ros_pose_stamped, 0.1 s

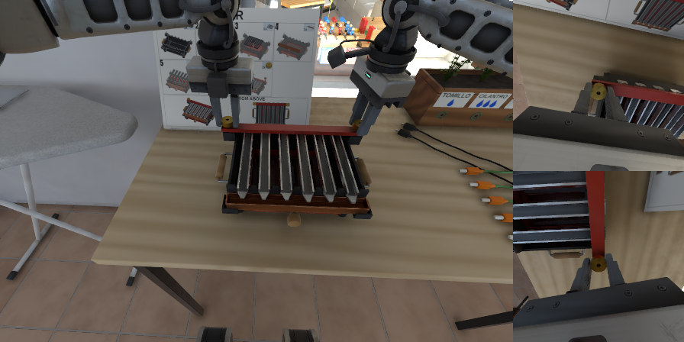R 501 -207 124, 0 0 -100, 99 16 0, 27. L 507 72 126, 0 0 -100, -8 -100 0, 25. Base. Head 1 49. Camera 118 2 407, 66 1 -75, 2 -100 0
right_pose: {position: {x: 0.5007, y: -0.2066, z: 0.1237}, orientation: {x: -0.647, y: -0.762, z: -0.001, w: 0.001}}
right_gripper: {position: 0.0267}
left_pose: {position: {x: 0.5071, y: 0.0723, z: 0.1256}, orientation: {x: 0.999, y: -0.039, z: 0.000, w: 0.001}}
left_gripper: {position: 0.0250}
base: {forward: 0.0000, left: 0.0000, turn_left: 0.000}
head: {pan: 0.022, tilt: 0.853}

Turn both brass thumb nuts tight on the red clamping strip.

right_pose: {position: {x: 0.5008, y: -0.2086, z: 0.1237}, orientation: {x: -0.815, y: -0.579, z: -0.001, w: 0.000}}
right_gripper: {position: 0.0000}
left_pose: {position: {x: 0.5071, y: 0.0724, z: 0.1256}, orientation: {x: 0.959, y: -0.284, z: 0.000, w: 0.001}}
left_gripper: {position: 0.0000}
head: {pan: 0.020, tilt: 0.852}
